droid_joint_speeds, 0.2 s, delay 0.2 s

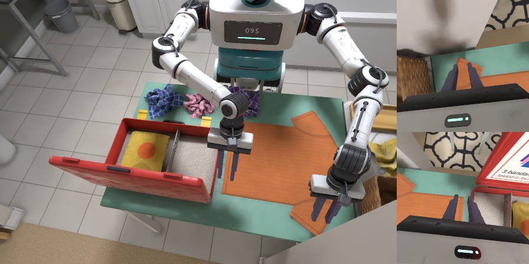R joints 104 7 -100 66 -97 76 -117, 642 -25 145, 44 -2 -90, -4 -100 1, 30. L joints 87 28 -77 50 73 -76 21, 713 285 86, 37 1 -93, 0 -100 0, 29. Torso joints 284. Base. Camera 932 14 932, -48 -18 -86, -19 98 -9

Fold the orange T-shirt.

[-0.38, -0.35, 0.02, -0.87, 0.16, -0.03, -0.62, 0.77, -0.04, -0.29, 0.03, -0.60, 0.03, 0.11, -0.26, 0.77, 0.000, 0.000, 0.000, 0.00]
